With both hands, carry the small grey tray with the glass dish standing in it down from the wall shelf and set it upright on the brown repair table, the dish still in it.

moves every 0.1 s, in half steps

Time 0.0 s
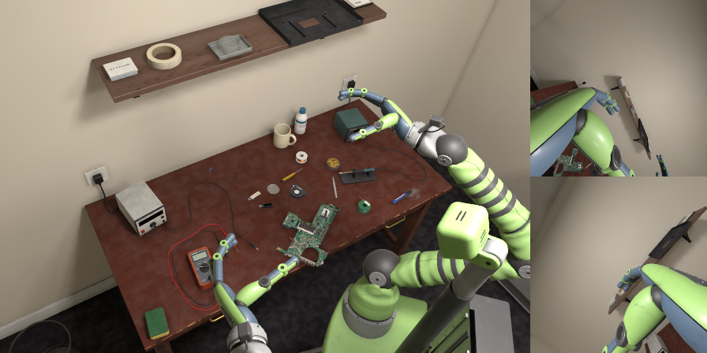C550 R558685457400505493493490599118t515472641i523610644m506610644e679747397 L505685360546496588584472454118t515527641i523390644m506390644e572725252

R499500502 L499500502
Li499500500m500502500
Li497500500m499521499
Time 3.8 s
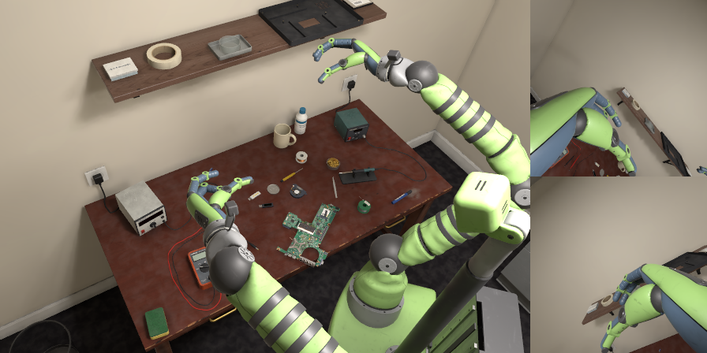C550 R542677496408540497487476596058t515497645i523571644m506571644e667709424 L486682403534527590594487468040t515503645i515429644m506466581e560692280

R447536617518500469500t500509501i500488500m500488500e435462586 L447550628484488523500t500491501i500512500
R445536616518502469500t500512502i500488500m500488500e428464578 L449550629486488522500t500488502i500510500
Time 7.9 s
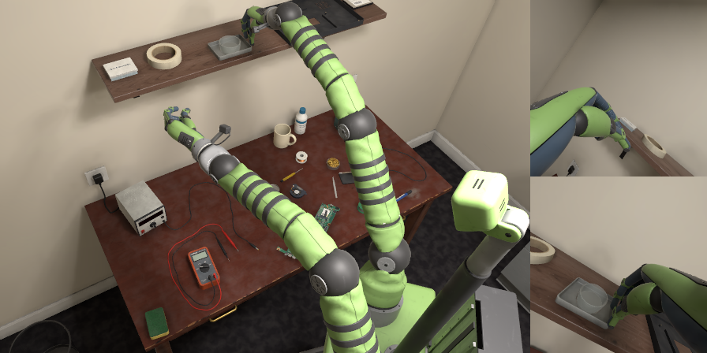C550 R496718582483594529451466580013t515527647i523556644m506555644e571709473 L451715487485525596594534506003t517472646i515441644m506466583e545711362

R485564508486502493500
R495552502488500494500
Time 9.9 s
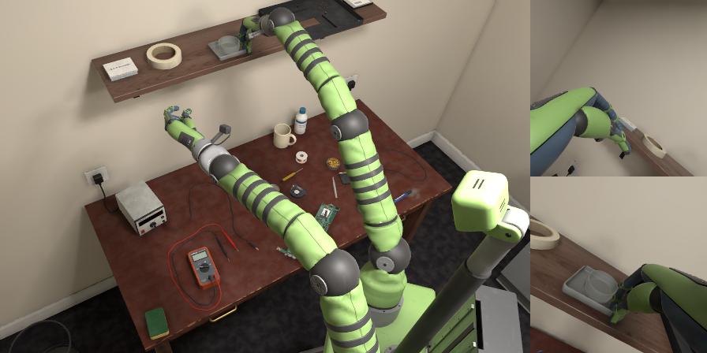C550 R494728583486597522451474583000t514533646i524547644m506548644e567714477 L451715487485525596594534506007t516476647i516441644m505466583e545711362

R508498488 L504498497
R514498478 L503500499
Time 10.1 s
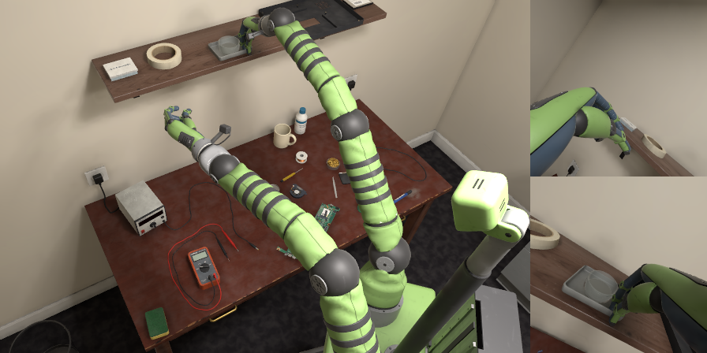C550 R495728583486597522451474583000t514533646i524547644m506548644e567713477 L451715487485525596594534506007t516476647i516441644m505466583e545711362

R520496461500496500500 L505502503
R522498444498492499500 L507502504
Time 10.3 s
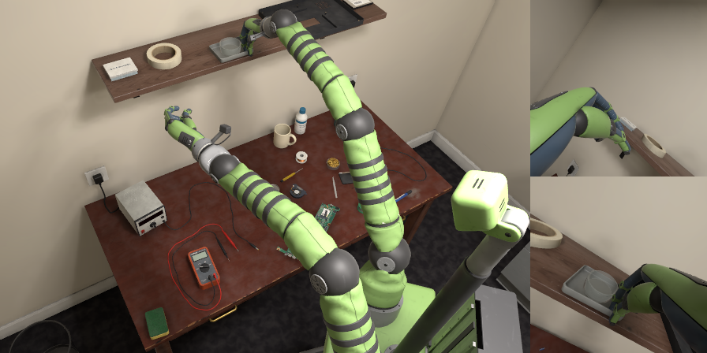C550 R496728580486597522450474583000t514533646i524547644m506548644e570710474 L451715488485525596594534506007t516476647i516441644m505466583e545711363

R515496431497484501500 L506504505
R505498421497476501500 L507504508
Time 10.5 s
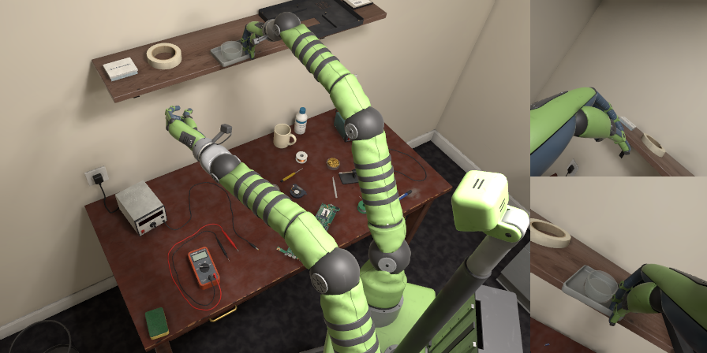C550 R497728575485597521447474581000t514533646i524547644m506548644e575706470 L452716489485525596594534506007t516476647i516441644m505466583e545711363

R489498420496468503500 L506506510
R478498421496466503500 L506506510
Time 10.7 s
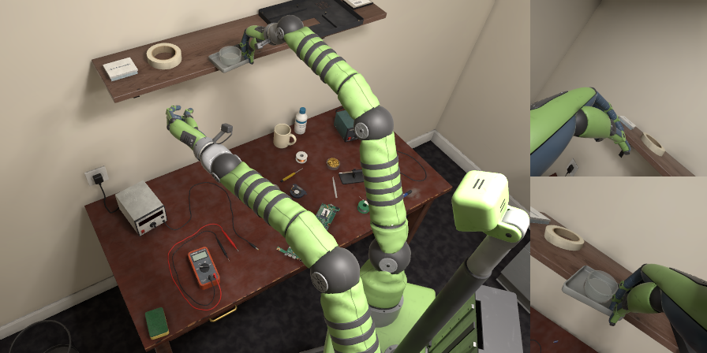C550 R496728568483597519440474576000t514533646i524547644m506548644e580703468 L452716490485525596594534506007t516476647i516441644m505466583e546712364

R466498426496464503500 L505506507
R456498428496464503500 L505506507
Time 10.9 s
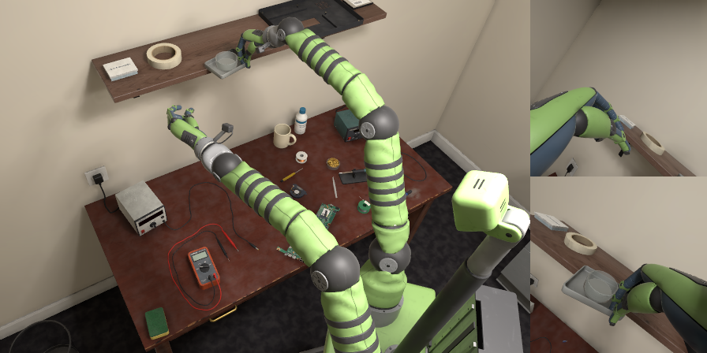C550 R493728563481597516433475570000t514533646i524547644m506548644e583701466 L452717491485525596594534506007t516476647i516441644m505466583e546713365

R449498433499464502500 L505504507
R443500437501466503500 L505504507
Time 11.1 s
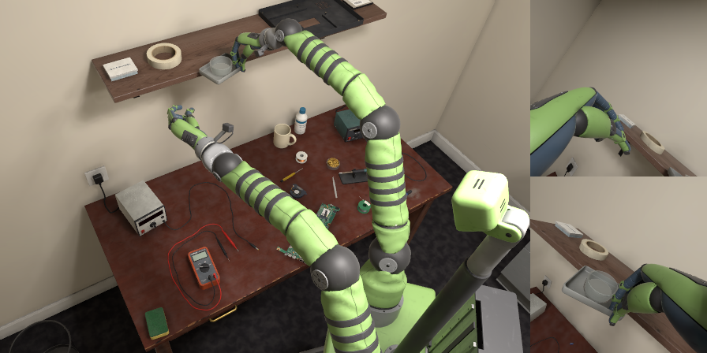C550 R489728557479597514426474563000t514533646i524547644m506548644e583701466 L453718492485525596594534506007t516476647i516441644m505466583e546713366

R437502438503466504500 L506504505
R434502441505466503500 L506504505
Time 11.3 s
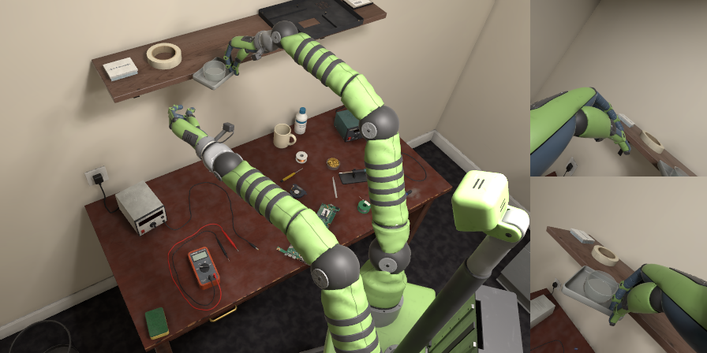C550 R483728553476596513421473555000t514533646i524547644m506548644e583701466 L453718492485525596594534506007t516476647i516441644m505466583e546714367

R429502445505466503500 L506504505
R427502449505466503500 L506504505
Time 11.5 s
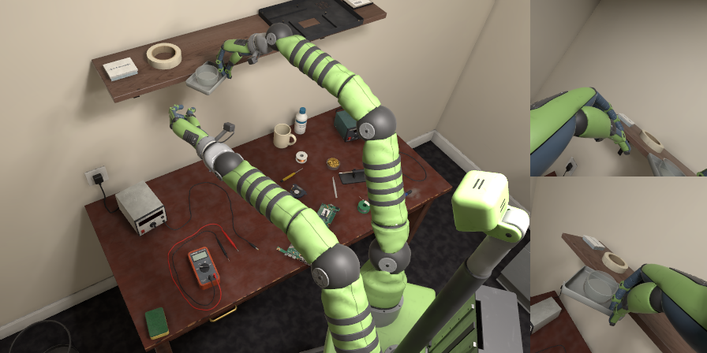C550 R477728549475596513416472547000t514533646i524547644m506548644e581702467 L453719493485525596594534506007t516476647i516441644m505466583e547714368

R424502452505466503500 L506504505
R422500455505468503500 L506504505
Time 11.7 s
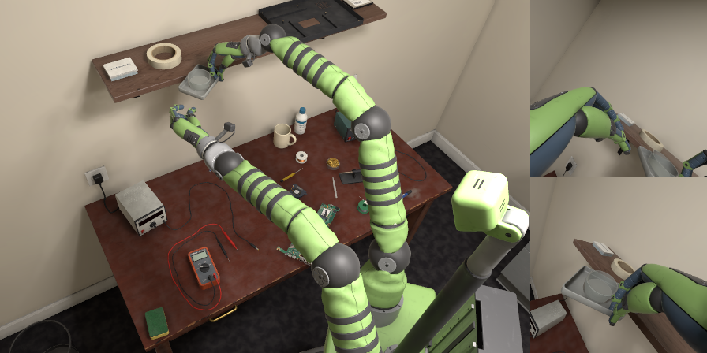C550 R471729545473596512413471539000t515533646i524547644m506548644e578703468 L453719494485525596594534506007t516476647i516441644m505466583e547715368

R426500460506470501500 L506502505500502500500
R435500464504474500500 L504500505
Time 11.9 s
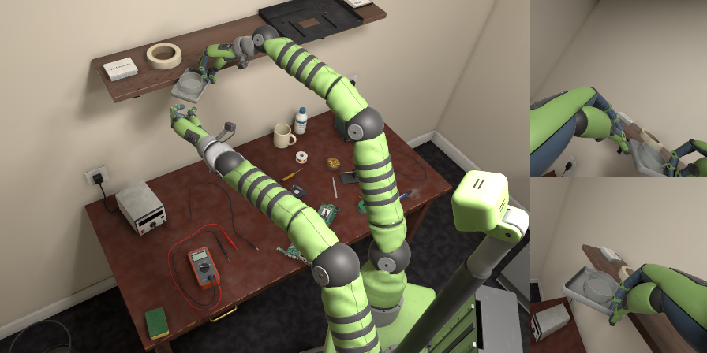C550 R465729542472595511410470531000t514533646i524547644m506548644e574705469 L454720495485525596594534506007t516476647i516441644m505466583e547715369

R448498471503480499500 L504500502
R460498477500484500500
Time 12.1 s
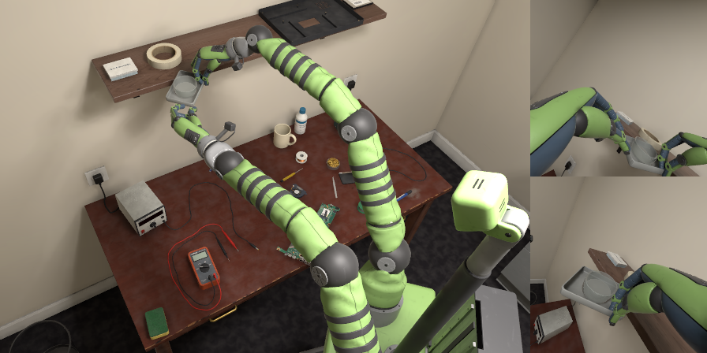C550 R460729540472595510408470525000t514533646i524547644m506548644e570708470 L454720495485525596594534505007t516476647i516441644m505466583e546715369

R478496486 L504498497
L504498497
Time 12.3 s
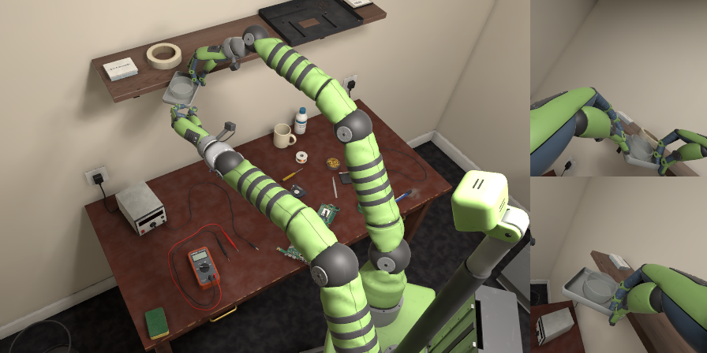C550 R458729539471595509407470523000t515533646i524547644m506548644e568709471 L454720495486525596594534505007t516476647i516441644m505466583e546715369

hold
hold
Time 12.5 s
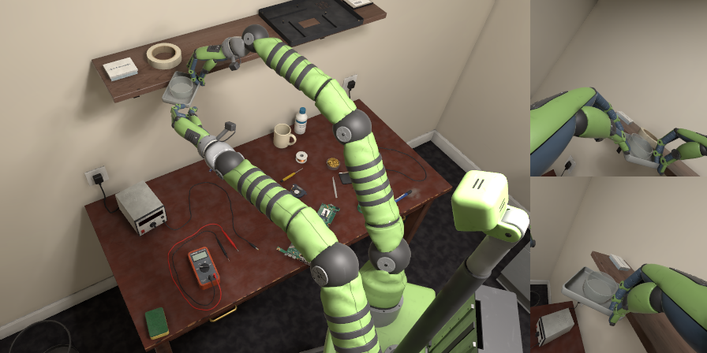C550 R458729539471595509407470523000t514533646i524547644m506548644e567710471 L454720495485525596594534505007t516476647i516441644m505466583e547716369

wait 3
R500498496
hold
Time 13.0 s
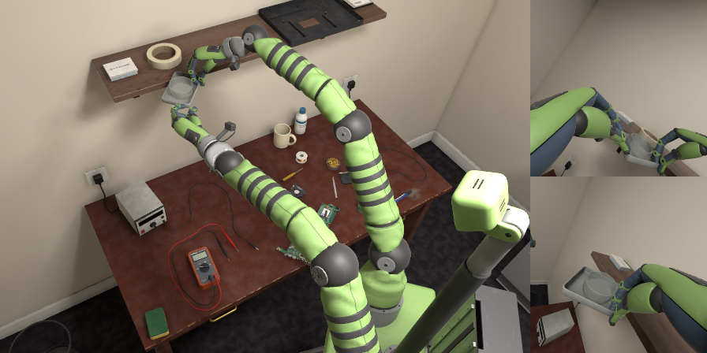C550 R458729539471595509407470523000t514533646i524547644m506548644e567710471 L454720495485525596594534505007t516476647i516441644m505466583e547716369

R500500496
hold
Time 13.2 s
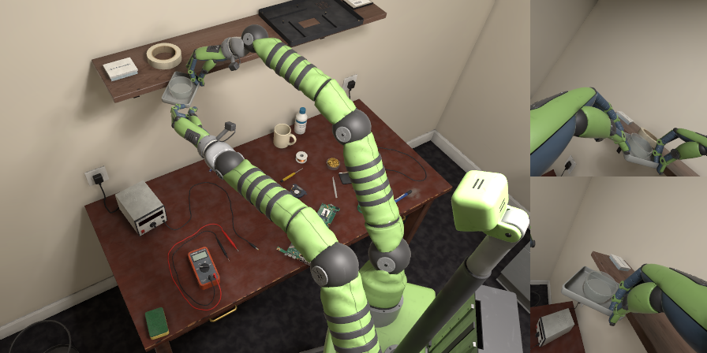C550 R457729539471595509407470523000t514533646i524547644m506548644e567710471 L454720495485525596594534505007t516476647i516441644m505466583e547716369

R502498496
hold
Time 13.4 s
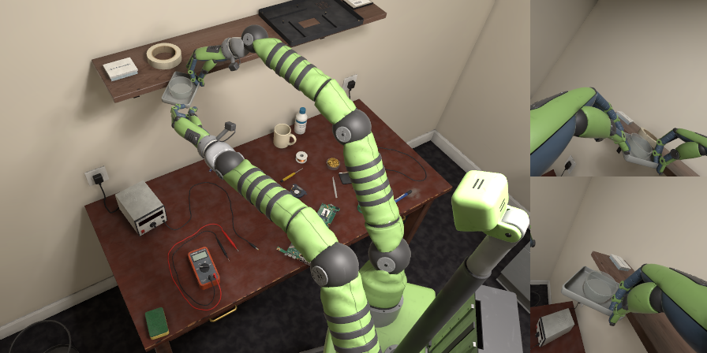C550 R457729539471595509407470523000t514533646i524547644m506548644e567710471 L454720495485525596594534505007t516476647i516441644m505466583e547716369

hold
L500498504500498500500
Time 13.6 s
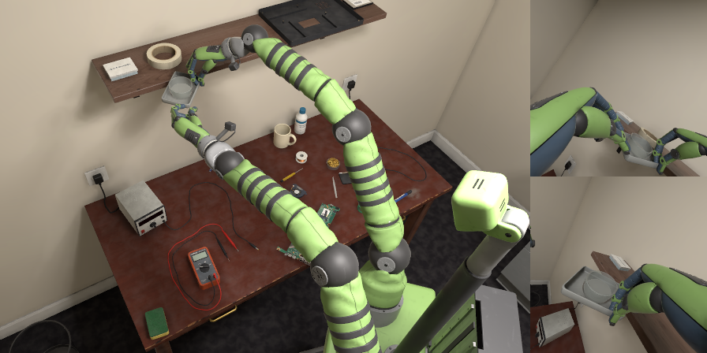C550 R457729539471595509407470523000t514533646i524547644m506548644e567710471 L454720495485525596594534505007t516476647i516441644m505466583e547716369

L501500516
L500504531502496501500
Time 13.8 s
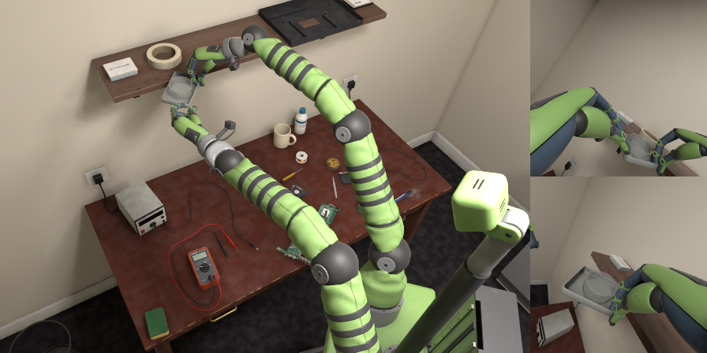C550 R457729539471595509407470523000t514533646i524547644m506548644e567710471 L454720497485525596594534506007t516476647i516441644m505466583e547717371

L499510545
L500516556504496502500
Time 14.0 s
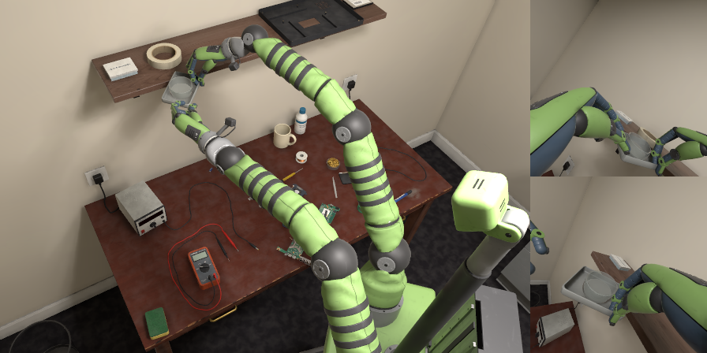C550 R457729539471595509407470523000t514533646i524547644m506548644e567710471 L453721501484525596594534507007t516476647i516441644m505466583e548721375

L500524565504496502500
L504534567
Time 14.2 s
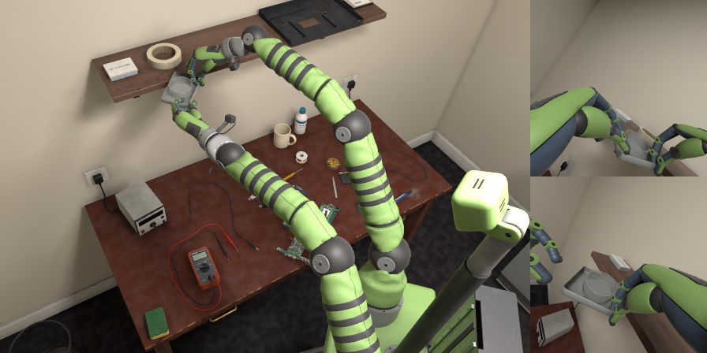C550 R457729539471595509407470523000t514533646i524547644m506548644e567710471 L452723506482524596594534509007t516476647i516441644m505466583e548727381

L508540567
L511540557502498501500
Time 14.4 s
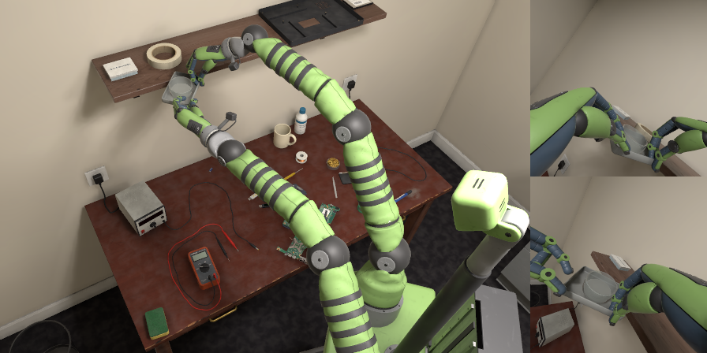C550 R457729539471595509407470523000t514533646i524547644m506548644e567710471 L453726512482523596593535509007t516476647i516441644m505466583e548736387

L511540544
L510532532
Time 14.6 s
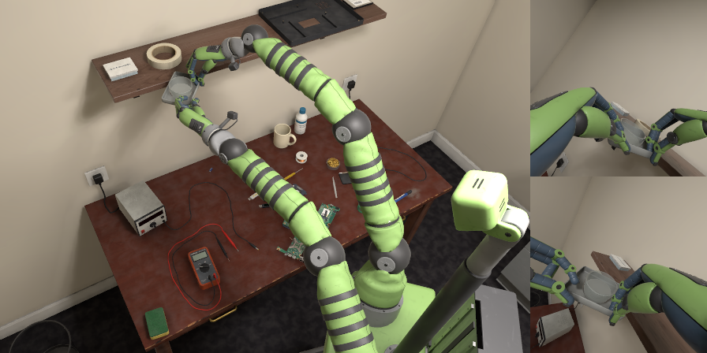C550 R457729539471595509407470523000t514533646i524547644m506548644e567710471 L453730516482523595593535509007t516476647i516441644m505466583e547744392

L510526521
L506516510
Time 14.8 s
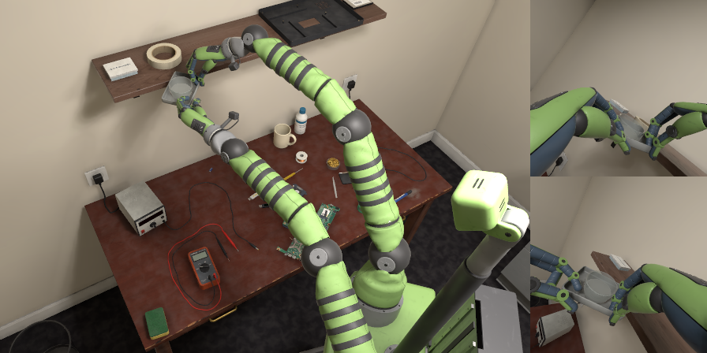C550 R457729539471595509407470523000t514533646i524547644m506548644e567710471 L454732518482523595593535510007t516476647i516441644m505466583e546749393

hold
hold
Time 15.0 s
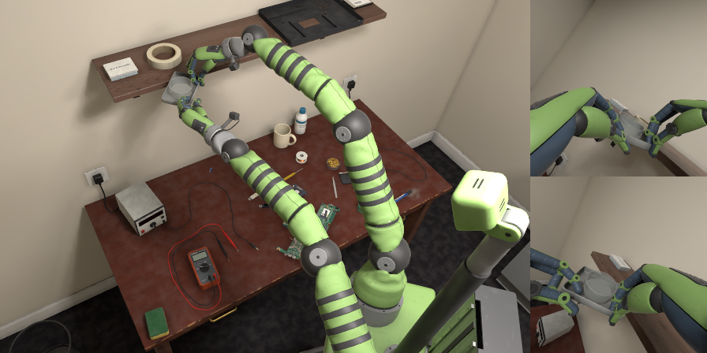C550 R457729539471595509407470523000t514533646i524547644m506548644e567710471 L454732519482523596593535510007t516476647i516441644m505466583e546750394

Lt499497500i499502500
Lt499495500i499504500
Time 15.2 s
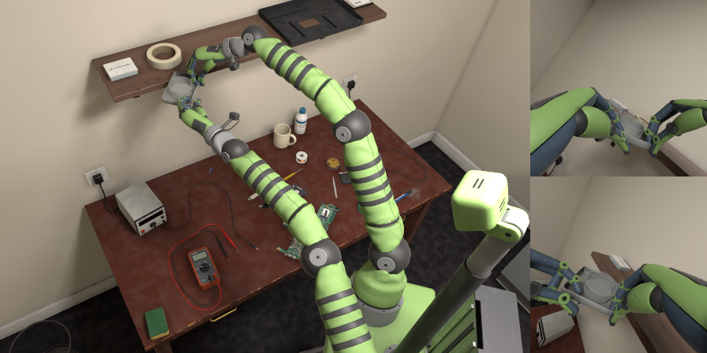C550 R457729539471595509407470523000t514533646i524547644m506548644e567710471 L454733519481523596593535510006t515475647i516442644m505466583e546750394

Li500505500
Lt500496500i500505500
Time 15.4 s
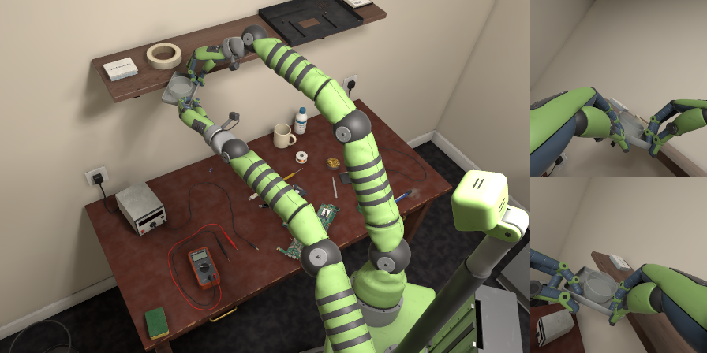C550 R457729539471595509407470523000t514533646i524547644m506548644e567710471 L454733519481523596593535510002t515472647i516444644m505466583e546750394

Lt500496500i501506500
Li500505500
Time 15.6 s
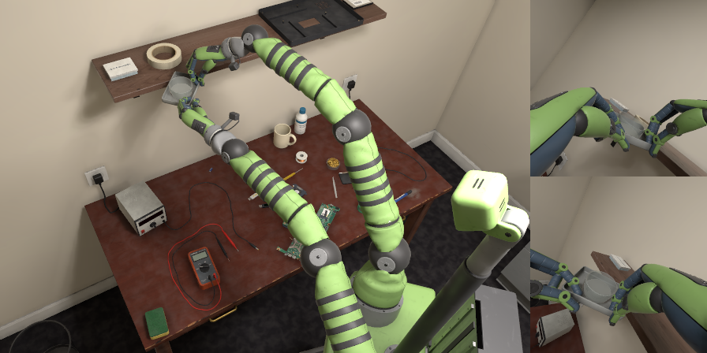C550 R457729539471595509407470523000t514533646i524547644m506548644e567710471 L454733519481523596593535510000t515470647i517447644m505466583e546750394

Lt499496499i500506499
Li500500499
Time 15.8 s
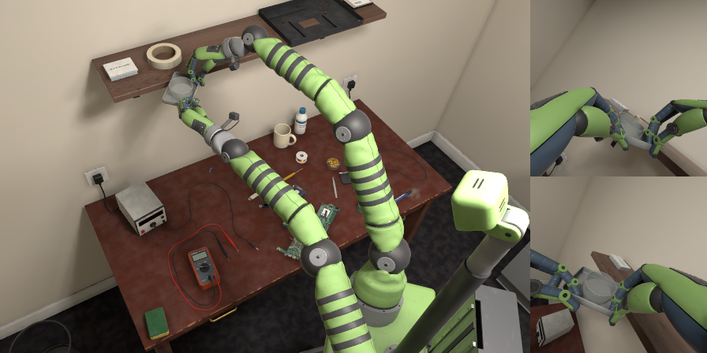C550 R458729539471595509407470523000t514533646i524546644m506548644e567710471 L454733519481523596593535510000t515469646i517450644m505466583e546750394

Lt499496499
Lt500499500i500500499
Lt500493500i500508497m501500498
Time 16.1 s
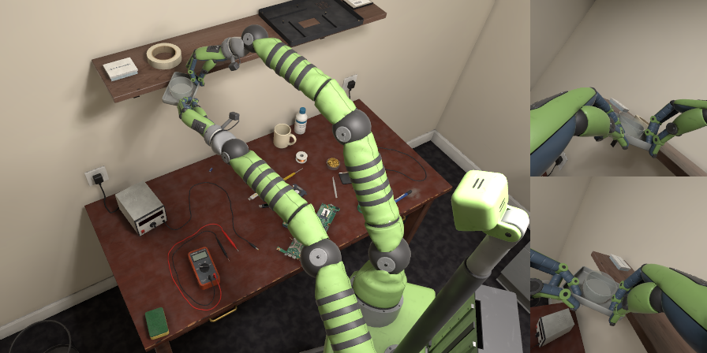C550 R457729539471595509407470523000t514533646i524547644m506548644e567710471 L454733519481523596593535510000t515468646i517449644m505466583e546750394

Lt501486499i501515494m501500497
Lt501480498i502519492m501500497
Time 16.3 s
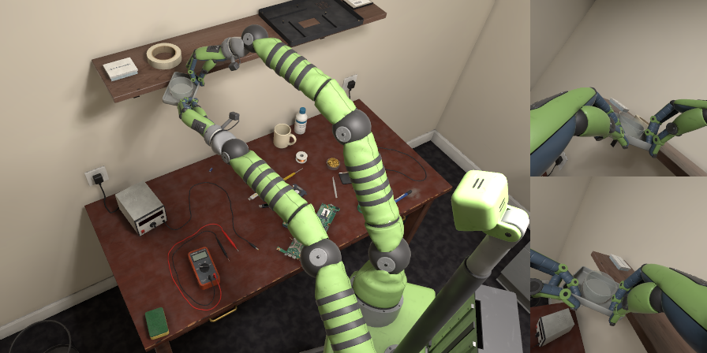C550 R458729539471595509407470523000t514533646i524547644m506548644e567710471 L454733519481523596593535510000t516466646i517451643m505465582e546750394

Rt503519498i497489495 Lm501500496
Lt500481498
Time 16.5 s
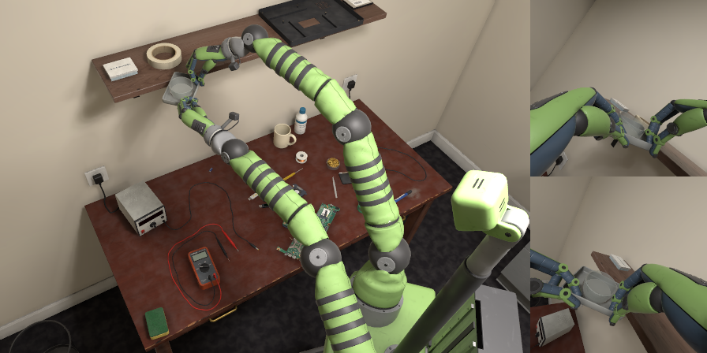C550 R458729539471595509407470523000t514533646i524547644m506548644e567710471 L454733518481523595593534510000t517466646i520451644m506465581e546750394

Lm500500496
Li498517491m501500496
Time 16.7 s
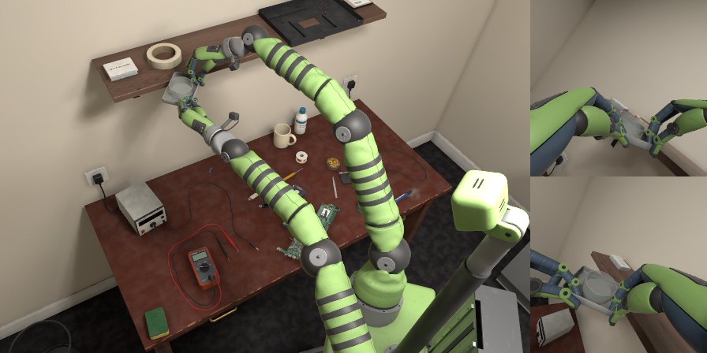C550 R458729539471595509407470523000t515533646i524547644m506548644e567710471 L454733518481523595593534510000t517466646i520451644m506465580e546750394

hold
hold
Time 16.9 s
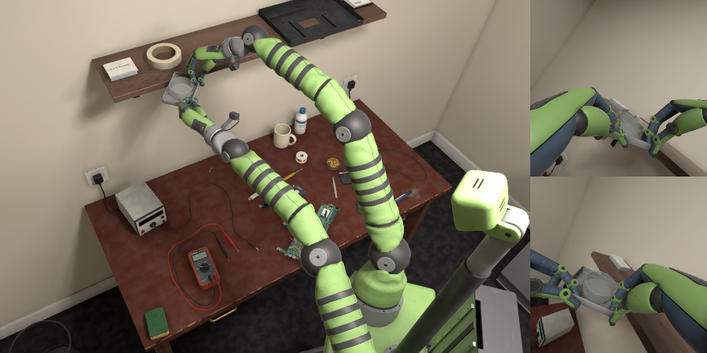C550 R457729539471595509407470523000t515533646i524547644m506548644e567710471 L454733519482523596593534510000t516465646i516451643m506465579e546750394

Lt501482498m500500496
hold
L502498492
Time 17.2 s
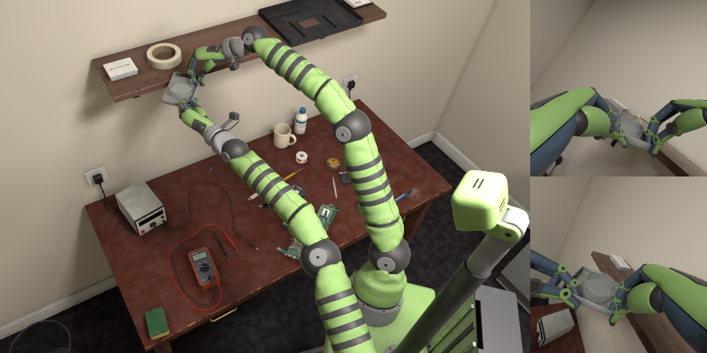C550 R457729539471595509407470523000t515533646i524547644m506548644e567710471 L454733519482523596593535510000t515465646i515451643m506465578e546750394

hold
L502498492
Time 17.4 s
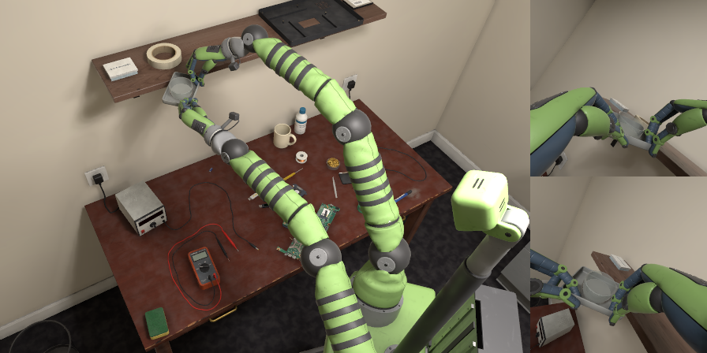C550 R457729539471595509407470523000t515533646i524547644m506548644e567710471 L454733518482523596593535510000t515465646i515451643m506465578e546750394

hold
hold
R505496496 L503496490
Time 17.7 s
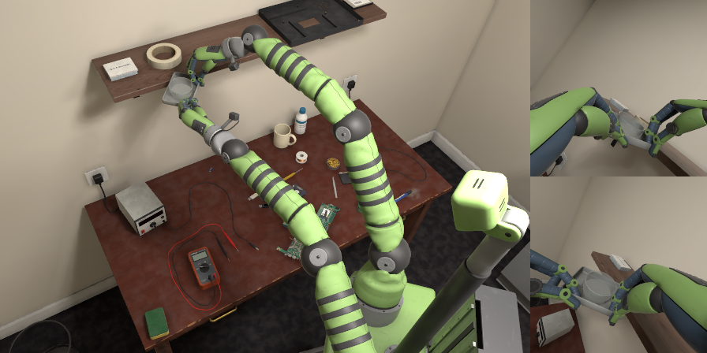C550 R457729539471595509407470523000t515533646i524547644m506548644e567710471 L454733518482523596593535510000t515465646i515451643m506465578e546750394

R505494494 L504494488
R508492488501500503500 L506490485
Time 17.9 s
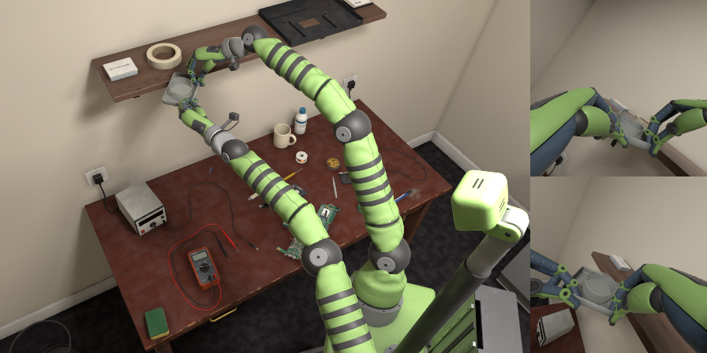C550 R457729539471595509407470523000t515533646i524547644m506548644e567710471 L454732518482523596593535510000t516465646i515451643m506465578e547749394

R510490485 L507488481
R512488481502500505500 L509486478
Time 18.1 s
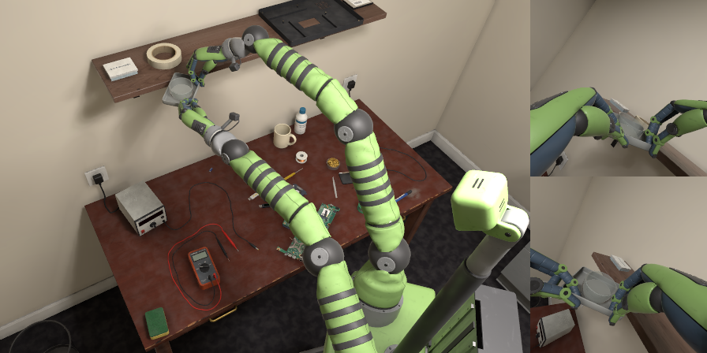C550 R458729538470595509408469522000t515533646i524547644m506548644e569708470 L454732517482523596593535510000t516466646i515451643m506465578e548748393

R515486479503500508500 L513488475t500482497m501500496
R516490477503500508500 L513490471
